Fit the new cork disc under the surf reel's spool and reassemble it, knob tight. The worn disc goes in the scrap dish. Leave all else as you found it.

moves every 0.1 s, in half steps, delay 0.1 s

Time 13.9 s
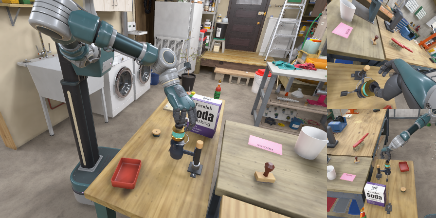C529 R520588381500600501560500420042t514517625i524574625m506574625r490540566l479540560e429508383

R501498486498506499500t499505499
R507500488500504500500
R509500492500504500500t502506499
R511500496500504500500t504505499
R514500501500506500500t505504500
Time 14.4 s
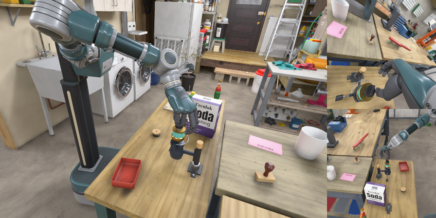C529 R521588377500600500556500417038t511522624i524574625m506574625r490540566l479540560e431508383

R514500505t505501500
R511498508498504499500
R507498510498506499500t503498500
R505498514500506500500t503497501
R502498517500504500500t503496501
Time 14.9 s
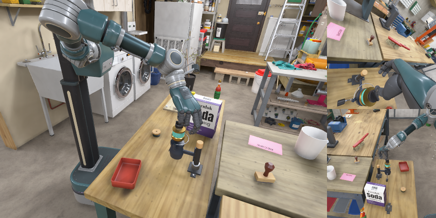C529 R525588378500600500552500415036t515523624i524574625m506574625r490540566l479540560e436507386

R500498517500504500500t502495501
R494500518500506500500t501495501
R490500517500506500500t500495501
R485500514500504500500t500495501
R483500510500504500500t499495500
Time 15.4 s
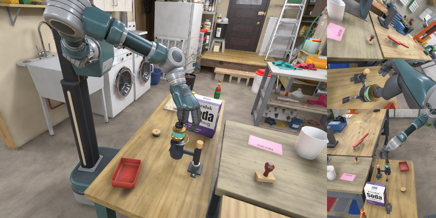C529 R523588382500600500549500413039t517521625i524574625m506574625r490540566l479540560e437505387

R481500506500506500500
R480500500t498496500
R481500496499504502500
R484498491500506500500t497497500
R487498488500506500500t497499500
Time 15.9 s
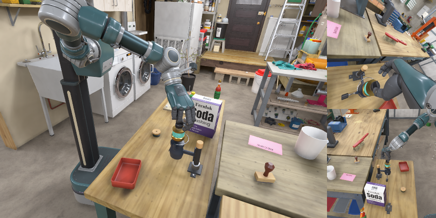C529 R519588381500600500544500410043t517516625i524574625m506574625r490540566l479540560e434505386

R491498486500504500500t496500500
R495498484500504500500t496502500
R501498486498504499500t497503500
R507498488498504499500t498505500
R507498490500504500500t500506499
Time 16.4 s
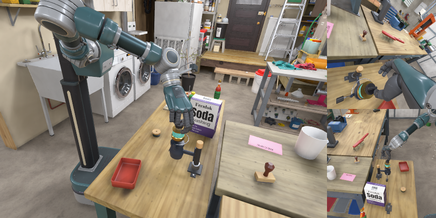C529 R519588377500600500540500409045t511514625i524574625m506574625r490540566l479540560e433506385

Rt502507499
Rt504506499
Rt505505500
hold
Rt505501501
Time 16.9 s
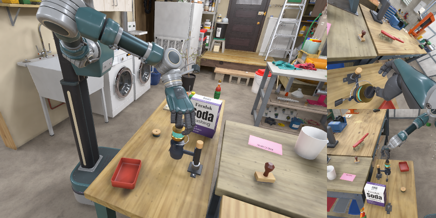C529 R519588376500600500540500408037t513522624i524574625m506574625r490540566l479540560e434506385

hold
hold
Rt504498500
Rt504497500
Rt505496500
